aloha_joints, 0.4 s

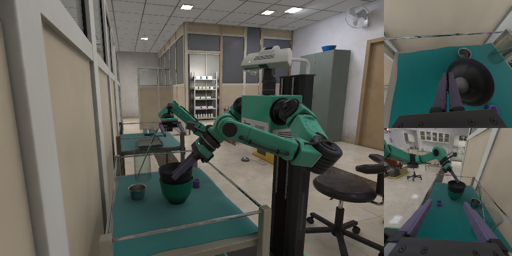R joints 36 25 -2 97 102 -98 131, 496 -87 966, -1 95 -30, 100 1 0, 80. L joints 32 60 -19 100 -114 65 14, 563 239 896, 66 -22 -71, -15 -97 17, 4. Torso joints 651. Camera 703 896 1164, -28 -94 -17, -96 29 -1
[0.561, 1.046, -0.326, 1.748, -1.984, 1.139, 0.250, 0.05, 0.636, 0.433, -0.030, 1.687, 1.774, -1.703, 2.290, 1.00, 0.651]

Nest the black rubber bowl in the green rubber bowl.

[0.555, 1.052, -0.330, 1.780, -2.028, 1.145, 0.327, 0.00, 0.636, 0.433, -0.030, 1.688, 1.774, -1.703, 2.290, 1.00, 0.651]
